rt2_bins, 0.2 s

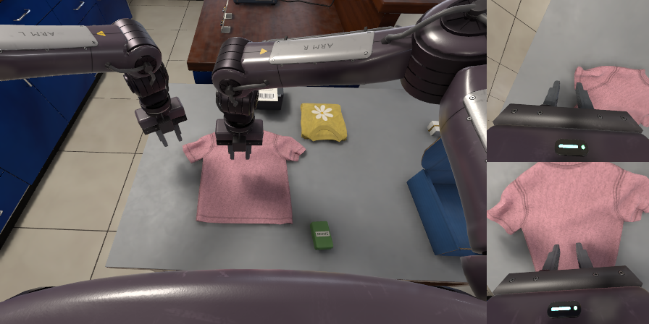R 484 10 81, 1 0 -100, 0 -100 0, 31. L 534 206 86, 0 0 -100, 46 -89 0, 31. Base. Head 0 57. Camera 127 1 604, 54 0 -84, 0 -100 0

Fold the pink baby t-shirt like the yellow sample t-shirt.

0 100 145 132 128 128 128 182 128 125 127 128 128 123 182 128 128 128 128 128
